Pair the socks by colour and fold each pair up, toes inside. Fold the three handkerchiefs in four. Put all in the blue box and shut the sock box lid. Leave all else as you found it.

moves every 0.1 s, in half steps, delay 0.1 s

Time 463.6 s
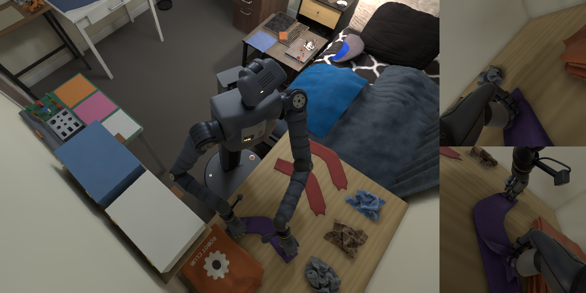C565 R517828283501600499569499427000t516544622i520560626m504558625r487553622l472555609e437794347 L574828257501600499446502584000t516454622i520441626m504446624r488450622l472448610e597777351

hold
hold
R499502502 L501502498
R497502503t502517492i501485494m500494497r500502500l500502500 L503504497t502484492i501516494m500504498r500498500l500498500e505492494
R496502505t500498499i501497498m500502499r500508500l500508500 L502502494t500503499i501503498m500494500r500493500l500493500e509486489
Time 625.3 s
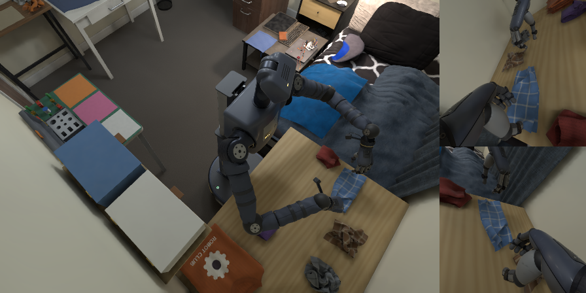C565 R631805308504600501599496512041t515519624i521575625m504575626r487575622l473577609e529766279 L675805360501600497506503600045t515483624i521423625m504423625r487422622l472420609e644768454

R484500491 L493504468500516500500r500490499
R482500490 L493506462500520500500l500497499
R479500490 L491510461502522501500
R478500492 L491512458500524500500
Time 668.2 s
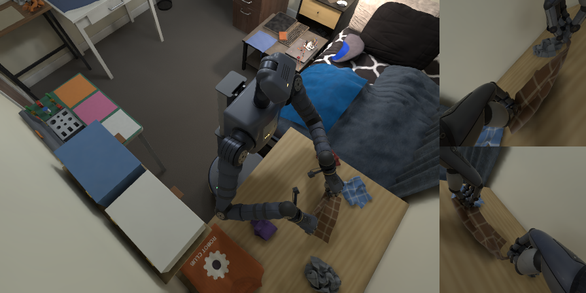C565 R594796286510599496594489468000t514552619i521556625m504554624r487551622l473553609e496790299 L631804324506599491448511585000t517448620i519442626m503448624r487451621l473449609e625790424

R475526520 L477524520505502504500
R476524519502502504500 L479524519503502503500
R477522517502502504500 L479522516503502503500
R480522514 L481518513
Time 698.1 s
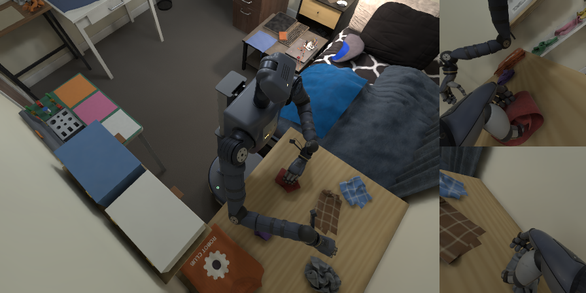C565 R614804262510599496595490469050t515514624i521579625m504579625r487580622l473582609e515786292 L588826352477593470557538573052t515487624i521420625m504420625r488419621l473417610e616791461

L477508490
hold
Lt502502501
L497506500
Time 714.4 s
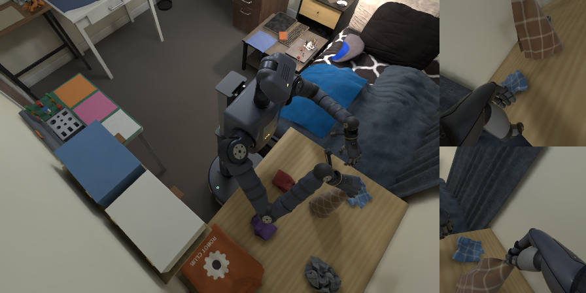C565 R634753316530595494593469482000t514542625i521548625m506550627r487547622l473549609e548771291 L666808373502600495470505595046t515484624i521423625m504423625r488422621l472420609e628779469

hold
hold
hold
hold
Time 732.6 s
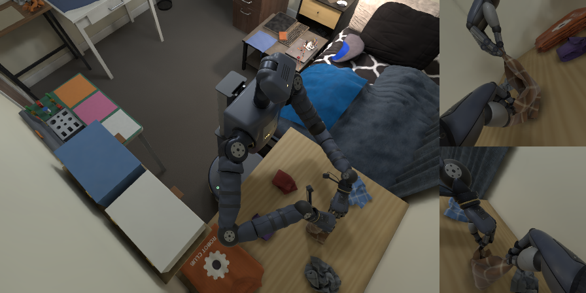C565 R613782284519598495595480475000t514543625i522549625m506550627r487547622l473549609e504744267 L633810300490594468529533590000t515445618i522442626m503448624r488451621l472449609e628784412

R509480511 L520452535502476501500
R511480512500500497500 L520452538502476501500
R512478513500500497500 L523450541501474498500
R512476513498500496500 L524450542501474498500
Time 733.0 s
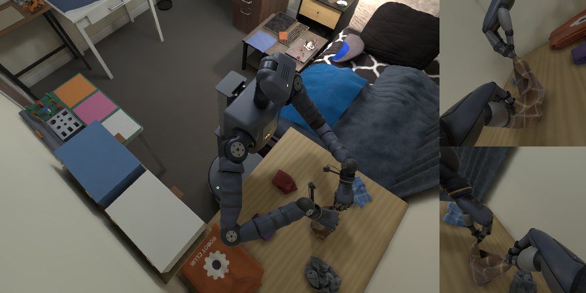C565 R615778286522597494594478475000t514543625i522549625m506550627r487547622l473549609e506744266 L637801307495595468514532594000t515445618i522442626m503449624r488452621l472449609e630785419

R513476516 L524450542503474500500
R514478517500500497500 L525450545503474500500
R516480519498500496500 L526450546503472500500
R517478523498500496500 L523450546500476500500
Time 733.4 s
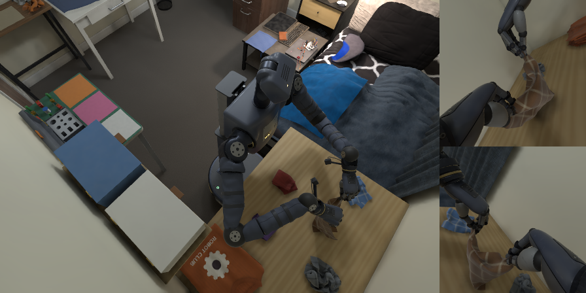C565 R618773290524597494594475475000t514543625i522549625m506550627r487547622l473549609e510744266 L643790317502595469495531595000t515445618i522442626m503449624r488452621l472449609e632785426

R518478526498502496500 L525448548498480499500
R519478533498502496500 L526448549498480499500
R521478537498502496500e536498502 L525448551500482500500
R523478538498500496500e541496504 L525448551500482500500e511490518
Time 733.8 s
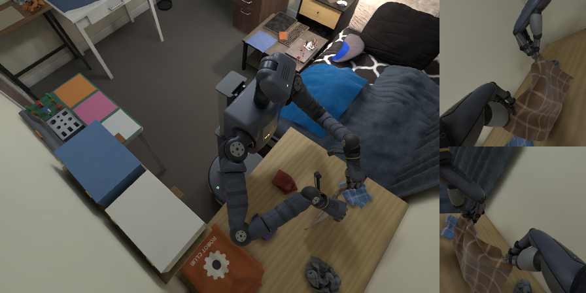C565 R622768295527596492592472474000t514543625i522549625m506550627r487547622l473549609e516745267 L649778327508595469479532592000t515445618i522442626m503449624r488452621l472449609e634783431

R526480541500500494500e543502508 L528450550498480499500
R526482543500500494500e546504511 L528456550498482499500
R525484545498502496500e551502512 L528462553500482500500
R526488546498502496500 L529472552500482500500
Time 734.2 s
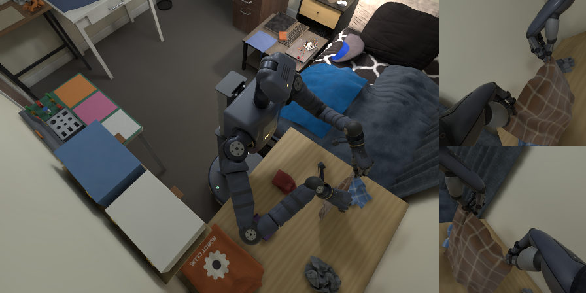C565 R628763305531595491591468474000t514543625i522549625m506550627r487547622l473549609e529745269 L656766340513594470465533587000t515445618i522442626m503449624r488452621l472449609e637780438

R527490545 L528478550498484499500
R529494543500500497500 L529486549498488499500
R527496545500500497500 L531490550498492499500
R527496545500500497500 L531492550498496499500
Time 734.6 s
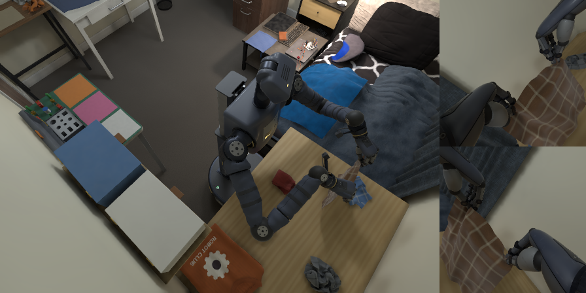C565 R634761314533594491590466474000t514543625i522549625m506550627r487547622l473549609e537745272 L662762350517594470456534583000t515445618i522442626m503449624r488452621l472449609e638779444

R529496546 L531494547498496499500
R529498546498500499500e549498526 L529494546
R529498543e546498526 L527496545500496500500
R527496542500500497500e542498525 L527496542498496499500
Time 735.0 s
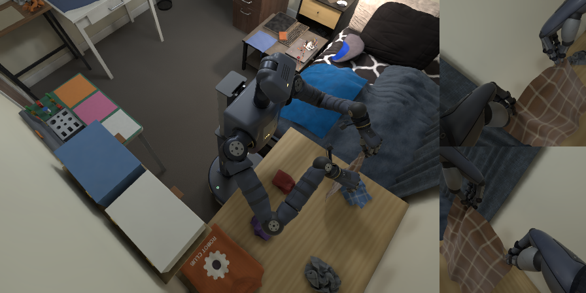C565 R640761324534594490590465474000t514543625i522549625m506550627r487547622l473549609e548746278 L669761360518593470454536581000t515445618i522442626m503449624r488452621l472449609e637777454

R526498541500500497500 L526496538498496499500
R524498536 L525498535l500501500
R521500534498500499500 L522498532500498500500
R519500530 L519498530498498499500
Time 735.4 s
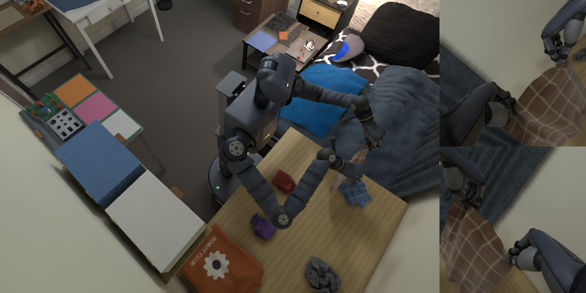C565 R647760334535593490589463474000t514543625i522548625m506550627r487547622l473549609e558746285 L675760370520593469452536580000t515445618i522442626m503449624r488452621l472450609e635775463

R516500524500500497500 L516498524
R508500515 L510500513500498500500
R502500504
hold
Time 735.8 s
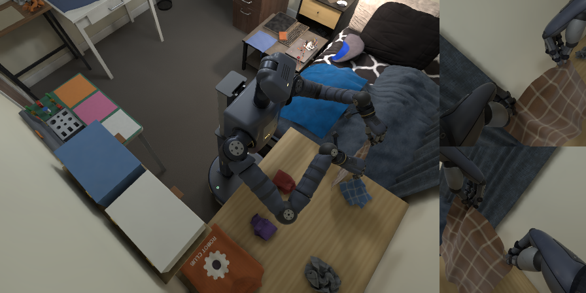C565 R650760338536593489589462474000t514543625i522548625m506550627r487547622l473549609e561746288 L678760374520593469451537579000t515445618i522442626m503449624r488452621l472450609e634775466

L498500499
hold
hold
hold
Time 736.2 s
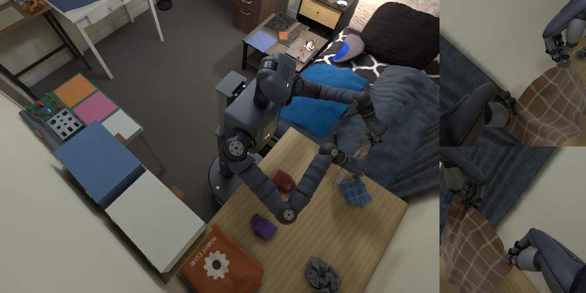C565 R650760338536593489589462474000t514543625i522548625m506550627r487547622l473549609e561746288 L678760374520593469451537579000t515445618i522442626m503449624r488452621l472450609e634775466

R500500500
hold
hold
hold
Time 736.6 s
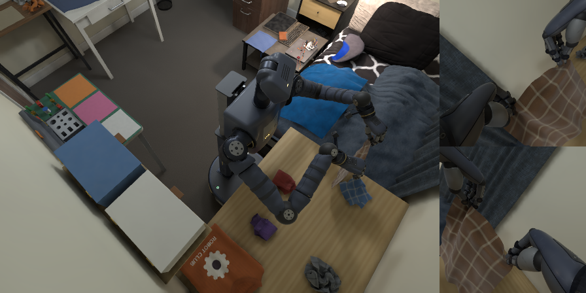C565 R650760338536593489589462474000t514543625i522548625m506550627r487547622l473549609e561746288 L678760374520593469451537579000t515445618i522442626m503449624r488452621l472450609e634775466

hold
R506510500502500501500 L506510500
R514522499500498503500 L513522500502500501500
R516530500500498503500 L516530500503500503500
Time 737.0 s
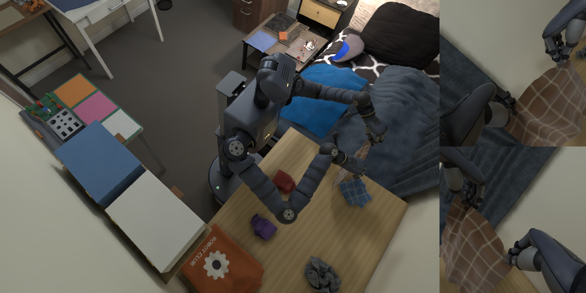C565 R650761338536593490589463474000t514543625i522548625m506550627r487547622l473549609e562747288 L678761374520593469451537579000t515445618i522442626m503449624r488452621l472450609e634775466

R513532503502498504500e502506504 L514532502503500503500
R507532504502498504500 L507532504503500503500
R500530503502498504500 L499530504504502501500
R487528512502496507500 L485528511506504502500
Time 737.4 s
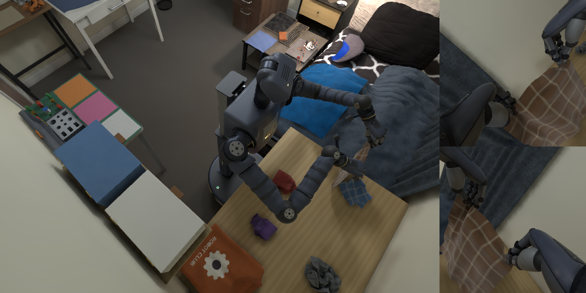C565 R653768338533594491591466475000t514543625i522548625m506550627r487547622l473549609e562749289 L681768375518594471450534580000t515445618i522442626m503449624r488452621l472450609e632777467

R475526520501496508500 L475526520507504504500e483504520
R461524530501496508500 L464524530509506505500e478504529
R453524536502496510500 L456524536509506505500
R453528536504494511500 L453526536509506505500
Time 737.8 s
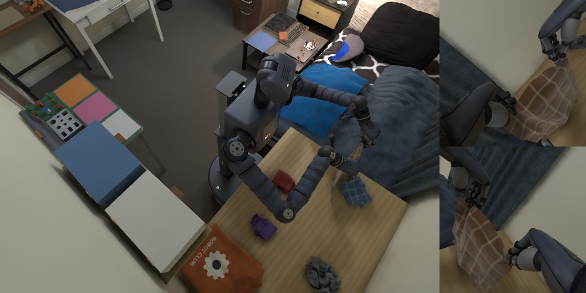C565 R648774343528596493593471478000t514543625i522548625m506550627r487547622l473549609e561752289 L676774379515596476453529583000t515445618i522442626m503449624r488452621l472450609e628778471

R457530534502494510500 L456530533509506505500
R460532531502496510500e498512506 L458532530510506506500
R463534531502496510500 L461534530510506506500
R463534531501496511500 L461536530510508503500
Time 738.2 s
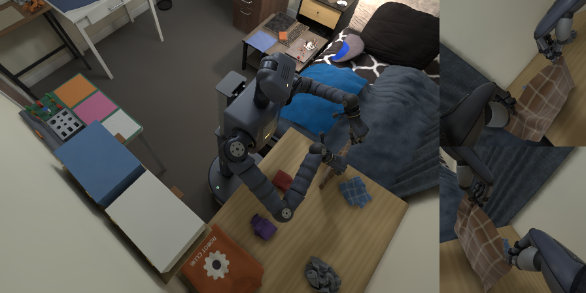C565 R638781351521598496596479481000t514543625i522548625m506550627r487547622l473549609e560755291 L666780387510598481455521587000t515445618i522442626m503449624r488452621l472450609e621777480

R461534530502496513500 L461536530510508503500
R462536528504496511500 L462534528509506505500
R465536528502496510500 L464534527510506506500
R464534530502496510500 L464534527510506503500
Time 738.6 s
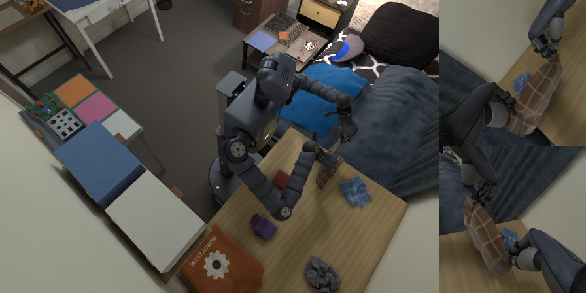C565 R629789357513599498598487483000t514543625i522549625m506550627r487547622l473549609e559760293 L658788394506599488460514590000t515445618i522442626m503449624r488452621l472450609e614776487

R465534528501496508500e501514511 L467534527510506503500
R468532528501496508500 L468532525509506505500
R469530526501496508500 L469532524510506503500
R472530523 L472530523509506502500e470500514
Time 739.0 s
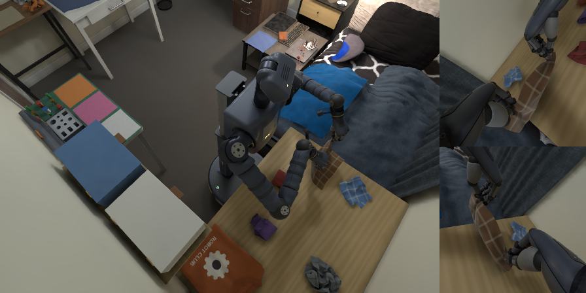C565 R621796364507600499599493486000t514543625i522549625m506550627r487547622l473549609e559764295 L650796400503600495464506593000t515445618i522442626m503449624r488452621l472450609e607776492

R473528522500498506500 L473526522507504504500
R477524520500496506500 L475524520507504504500
R480522520500496506500 L479522519507504501500
R483518517 L484520515506504502500
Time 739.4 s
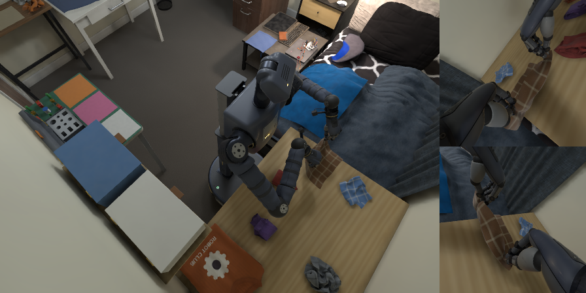C565 R615803369502600500599498489000t514543625i522549625m506550627r487547622l473549609e558768298 L643803405500600501467499595000t515445618i522442626m503449624r488452621l472450609e600775495

R485516511500500503500 L487516512
R492510506 L492508506502502501500
L496502502
hold
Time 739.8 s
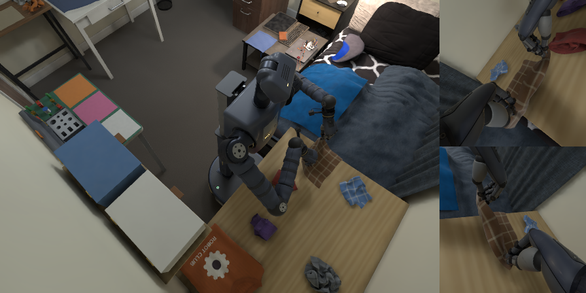C565 R612806371500600500599500489000t514543625i522549625m506550626r487547622l473549609e558770299 L641805408499600503469497595000t515445618i522442626m503449624r488452621l472450609e598774497

hold
hold
R501500493 L503500490
R502500486 L510500479
R504500480502502501500 L515502471
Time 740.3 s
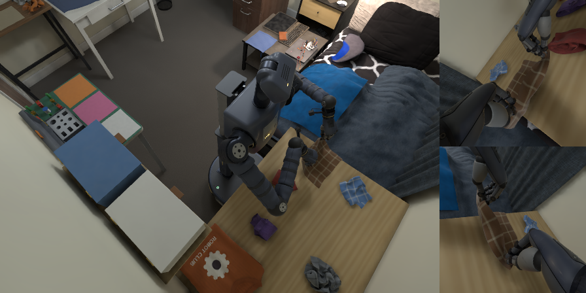C565 R613806371500600500599500489000t514543625i522549625m506550626r487547622l473549609e557770298 L641806406499600503469497595000t515445618i522442626m503449624r488452621l472450609e601775495

R505502478502504501500 L517502467501502498500
R507506477500506500500 L519504466
R511508475e493492486 L519506466
R514512475499504502500 L522510469500502500500
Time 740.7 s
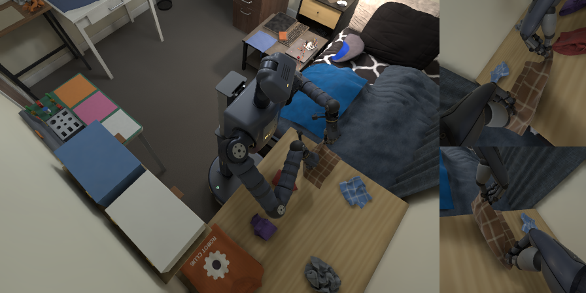C565 R614806366500600500599500486000t514543625i522549625m506550627r487547622l473549609e555770296 L645806400500600504470496595000t515445618i522442626m503449624r488452621l472450609e607777491

R518518473500506503500 L523518473
R522528474502506504500 L522530474502500501500
R524538476502506504500 L522538474
R525538477500504503500 L524538476503500500500
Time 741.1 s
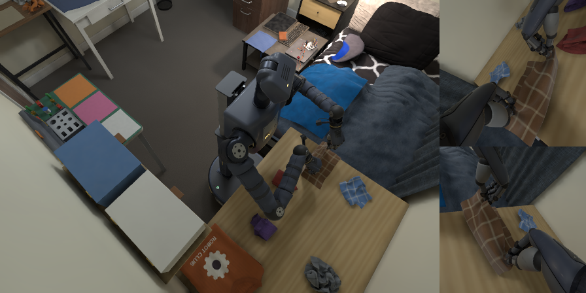C565 R618812360498600501598503482000t514543625i522549625m506550627r487547622l473549609e553770295 L650812393499600505471495595000t515445618i522442626m503449624r488452621l472450609e613781483

R524534476500502503500 L524534476
R524532476500502503500 L524532476
R524530476500502503500 L522530477500500500500
R521526479500502503500i497480490e501496498 L520526480
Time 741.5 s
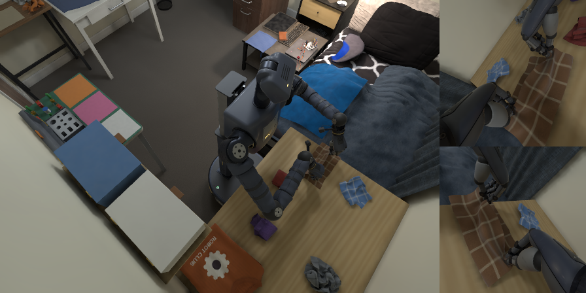C565 R623819355495600501598505480000t514543625i522549625m506550627r487547622l473549609e552770295 L655818388499600506471494595000t515445618i522442626m503449624r488452621l472450609e615784478

R518522482e503494497 L518522482
R516516485502500501500 L516518485500500500500
R512514486 L512512486
R507508492 L507506492
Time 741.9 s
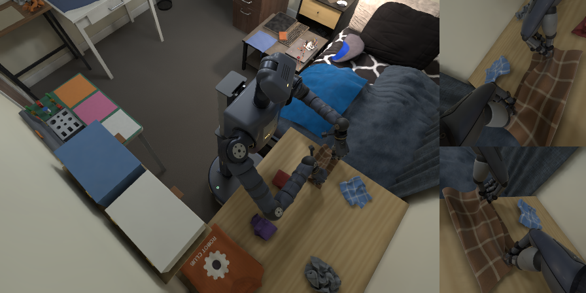C565 R628824351493600502598507480000t514543625i521549625m506550627r487547622l473549609e552770294 L659824384498600507471493595000t515445618i522442626m503449624r488452621l472450609e617786471

L501502498501500498500
hold
hold
hold
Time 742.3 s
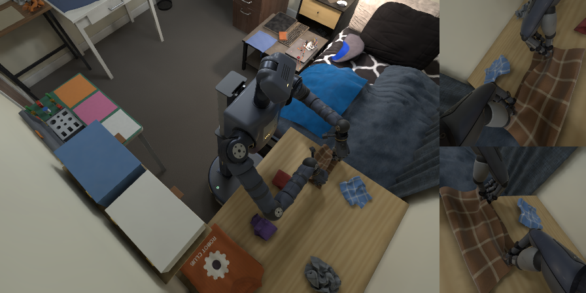C565 R628825350493600502598507480000t514543625i521549625m506550627r487547622l473549609e552770294 L660825383499600507471493595000t515445618i522442626m503449624r488452621l472450609e617786471

R504500495 L504500498
R508502491 L507502495
R509502489 L507502492
R508502491t505537482m499488493 L507502492t504486492
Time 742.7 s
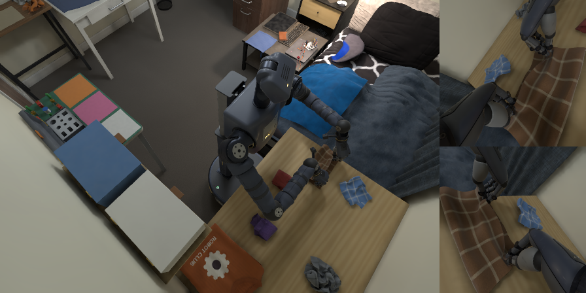C565 R629825349493600502598507480000t514543625i521549625m506550627r487547622l473549609e552770294 L661825382499600507471493595000t515445618i522442626m503449624r488452621l472450609e617786470

Rt504527488i498489495m499493495r500503500l499504500 Lt503494497i498516493m501503498r500496500l500496500
Rt502505497i500503500m499505499r500506499l498509501 L501500498t501510504i499505497m501496500r500492500l500493500
Rt501491499i500510500m499509498r500512500l499512500 Lt500522507i499497499m500492501r500488501l500486501
Rt501487499i500512500m499511499r501509500 Lt500525507i498497499m500491501r500490500l500490500
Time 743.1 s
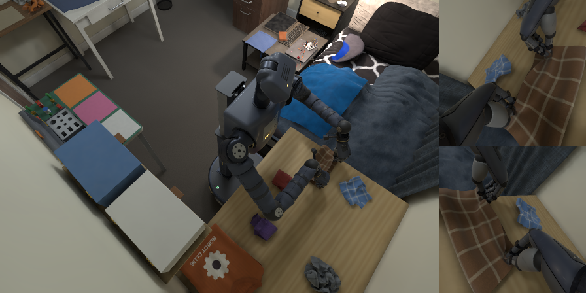C565 R630825348493600502598507480000t514542624i521554626m505555625r487554621l471557610e552770294 L662825382499600507471493595000t516447618i523439626m503446624r488444622l472442610e618787469

Rt502487500i500511500m499509500r500509500l501506499 Lt500528507i498499499m501489502r500494500
Rt500494500i500505500m500504500l501504500 Lt500511502m501495501l500498499
R500500500t500499500i500501500 Lt500501500m501499500
Rt500496500i500503500m500504500r500505500l500506500 Lt500500499i500496500m500497499r500496500l500495500
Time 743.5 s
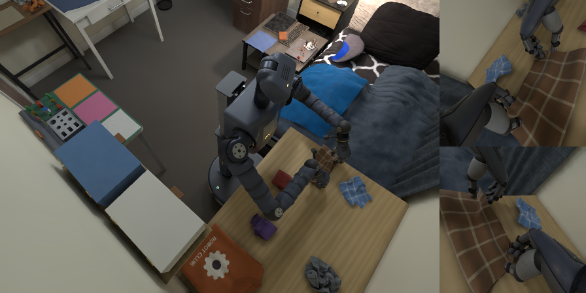C565 R630825348493600502598507480017t515531624i521563625m504563625r487562621l472564609e552770294 L662825382499600507471493595020t515472625i521438625m504437626r488438622l472436609e618787469

Rt500494500i500506500m500507500r500507500l500508500 Lt500504500i500493501m500494500r500492500l500492500
Rt500494500 Lt500505500i500494500
hold
hold
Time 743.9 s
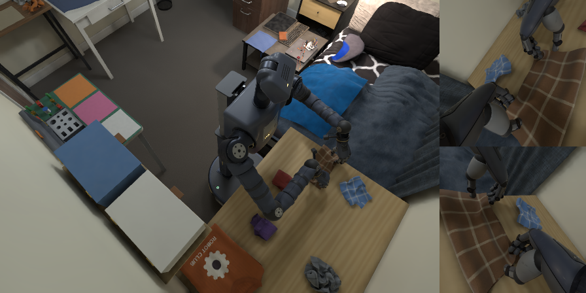C565 R630825348493600502598507480030t515525624i521569625m504570625r487569621l472572609e552770294 L662825382499600507471493595029t515475625i521431625m504431625r488430622l472428609e618787469

Li500499500m500499500
Rt500498500i500502500m500502500r500503500l500502500 Lt500503500i500497500m500497500r500498500l500498500
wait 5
R500498500t500495500i500505500m500504500r500504500l500505500 L500498500t500504500i500496500m500496500r500496500l500496500
R500488500t500494500i500506500m500505500r500505500l500506500 L500488500t500505500i500495500m500495500r500494500l500494500
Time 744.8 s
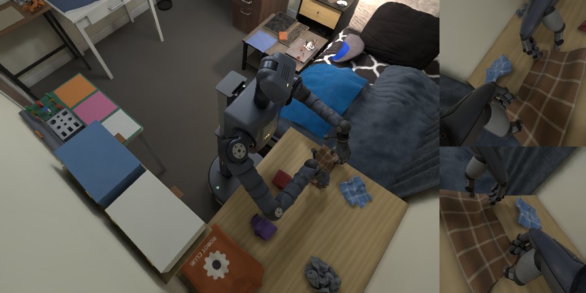C565 R630825348493600502598507480033t515523624i521571625m504572625r487572621l472573609e553770294 L662825382499600507471493595035t515478625i521428625m504428625r488428622l472426609e618787469

R500476500498500499500 L500476500497502500500
R498468499 L500466500497504500500r500498500
R498464499500502497500 L500462500497504500500t500501500
R500464500500500497500 L500462500497504500500e507494501
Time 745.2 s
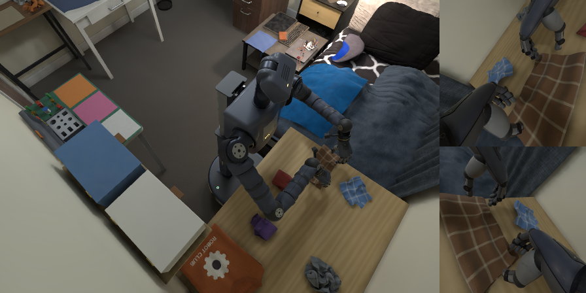C565 R630820348494600501598506479044t515517624i521577625m504576625r487577621l472579609e553768293 L662819382499600506473494596044t515483624i521424625m504423625r488423622l472421609e620785470

R500466500498500496500t500499500m500501500r500501500 L500466500496506499500t500503500i500497500m500497500r500498500l501498500
R498472499 L499476502496514499500
R497478497500500497500 L500486503494522500500r500498500l500498500
R497480497500498497500 L502488504492526501500
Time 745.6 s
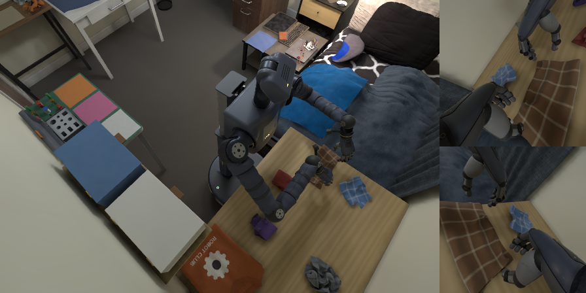C565 R630813348497600500598503479046t515517624i521577625m504577625r487578621l472579609e553766292 L662813382500600503481497598049t515485624i521421625m504421626r488421622l473419609e622783471

R497482492500498497500 L503490508490526502500
R495482488500498497500 L502490513492526503500
R493482484498500496500e490486481 L504492514493528502500
R490484481498500496500 L504492514492530501500
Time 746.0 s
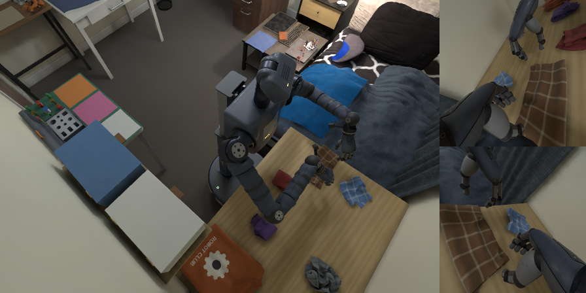C565 R629809346499600500598501480046t515516624i521577625m504577625r487578621l472579609e552764290 L662811383498600497498503600050t515485624i521421625m504421626r488420622l472418609e623781473

R490486478500498497500 L504492517490528502500
R490488475500498497500 L506494521490528502500
R488488474500498497500 L507496522493528502500
R487490473500498497500 L506496524493526502500
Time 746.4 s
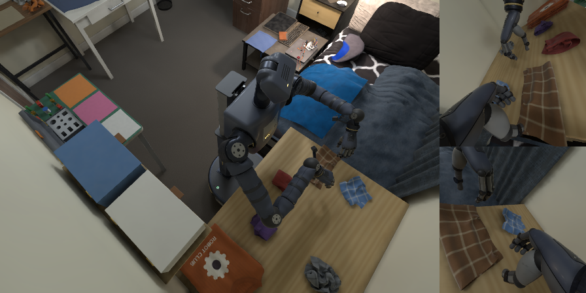C565 R627806342502600499598498481046t515516624i521577625m504577625r487578621l472579609e548762285 L663810387496599491520510597050t515485624i521421625m504421626r488420622l472418609e625778474

R486492470498500496500 L506496524493524502500
R486496470500500497500 L506498524493524502500
R488496471500498497500 L507498522494522500500
R487498473 L506500521494520500500
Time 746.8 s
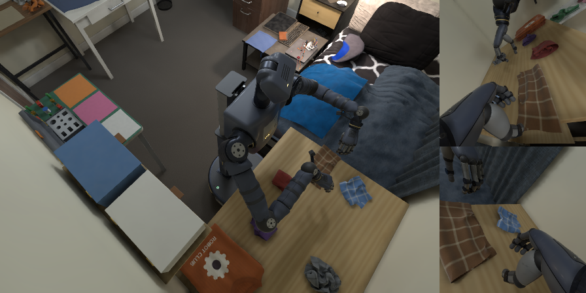C565 R624804334505600499598495482046t515516624i521577625m504577625r487578621l472579609e541760280 L665809392492599486541516590050t515485624i521421625m504421626r488420622l472418609e627776474

R488498474500500497500 L504500520496518502500
R490498478 L504500517496516502500
R492498482e484490488 L504500514496512502500
R495500490e491492492
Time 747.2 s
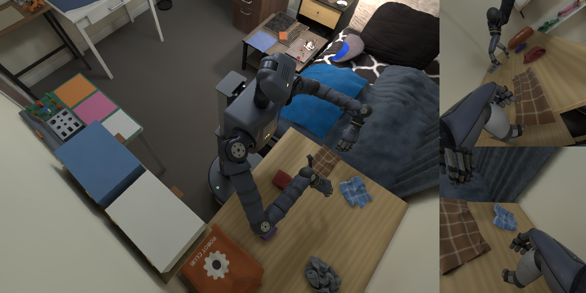C565 R622804329506600499598494482046t515516624i521577625m504577625r487578621l472579609e536759277 L666809396489598483552520583050t515485624i521421625m504421626r488420622l472418609e628775474

Re498496496 L500500503500502500500
hold
hold
L499508502497500503500
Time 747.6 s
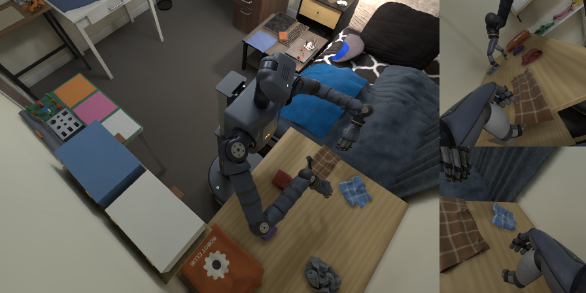C565 R622804328506600499598493482046t515516624i521577625m504577625r487578621l472579609e536758277 L666809397489598483553521582050t515485624i521421625m504421626r488420622l472418609e629775474

L499518502491502508500
L496526502485502511500
L496530502482502511500
L497536503481502513500
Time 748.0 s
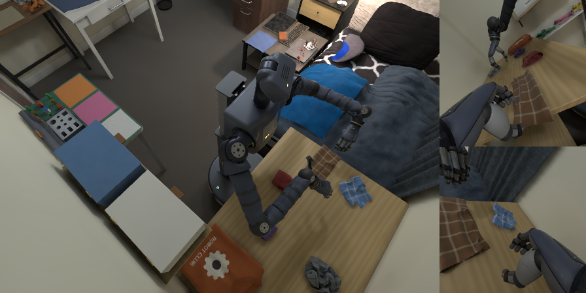C565 R621804328506600499598494482046t515516624i521577625m504577625r487578621l472579609e536758277 L665812397484596477553529580050t515485624i521421625m504421626r488420622l472418609e627778473

L497540503478504513500
L496542502477504515500
L497544500479504516500
L497544500484502513500
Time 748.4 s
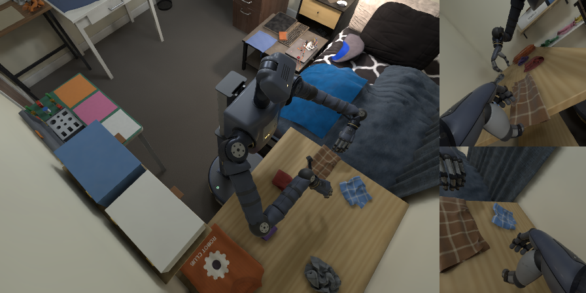C565 R622804329506600499598494482046t515516624i521577625m504577625r487578621l472579609e536758277 L664821397472587460550549571050t515485624i521421625m504421626r488420622l472418609e625783466

L497542497488502508500
L497538497
L500534497
L497530497
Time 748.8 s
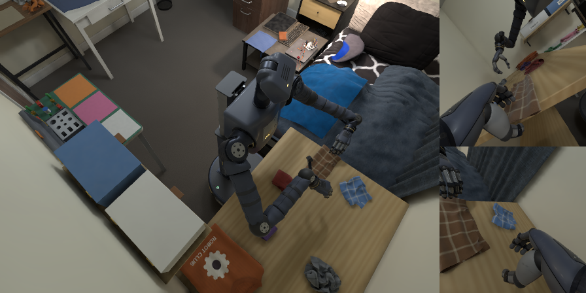C565 R622804329506600499598494482046t515516624i521577625m504577625r487578621l472579609e536758277 L663829396467582454548557566050t515485624i521421625m504421626r488420622l472418609e625785462

L498524499500500500500
L506512508
L513502516
L510500513
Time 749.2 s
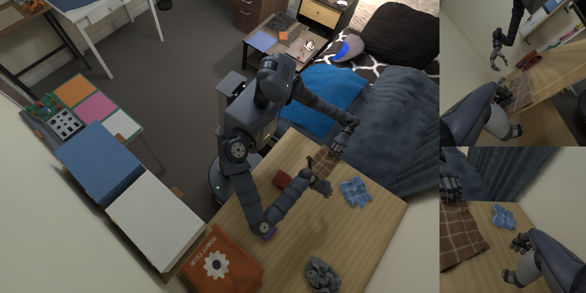C565 R622804328506600499598494482046t515516624i521577625m504577625r487578621l472579609e536758277 L664834397466582454548557566050t515485624i521421625m504421626r488420622l472418609e626786459

hold
hold
hold
L495498493
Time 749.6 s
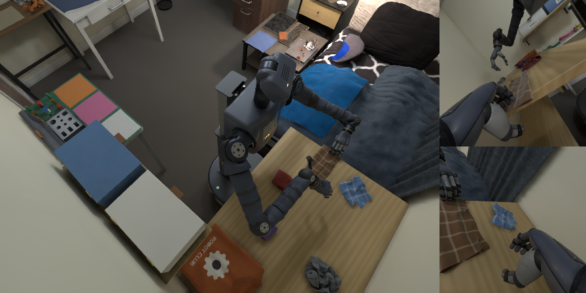C565 R621804328506600499598494482046t515516624i521577625m504577625r487578621l472579609e536758277 L665834398467582454548557566050t515485624i521421625m504420626r488420622l472418609e627785459

L490498487
L489500488
L491502492
L497504495
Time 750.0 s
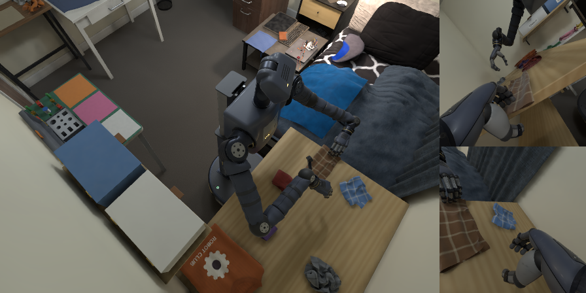C565 R621804328506600499598494482046t515516624i521577625m504577625r487578621l472579609e536758277 L663834396467582454548557567050t515485624i521421625m504420626r488420622l472418609e625786459

L500506497
hold
L500504500m500501500
L503504505
